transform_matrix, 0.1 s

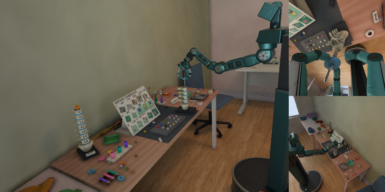R 625 268 300, -10 20 -97, -51 -85 -12, 41, tips 0 -28 136, 27 16 139, -24 14 136. Base. Camera -792 1496 841, 82 -46 -33, -52 -84 -12
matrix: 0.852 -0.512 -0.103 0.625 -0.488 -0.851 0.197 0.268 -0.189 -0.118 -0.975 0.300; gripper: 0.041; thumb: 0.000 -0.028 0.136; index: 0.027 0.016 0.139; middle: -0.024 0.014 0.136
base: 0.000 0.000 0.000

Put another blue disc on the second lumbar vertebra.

matrix: 0.837 -0.522 -0.165 0.625 -0.462 -0.835 0.300 0.269 -0.294 -0.175 -0.940 0.287; gripper: 0.026; thumb: 0.000 -0.021 0.133; index: 0.027 0.016 0.140; middle: -0.015 0.009 0.132
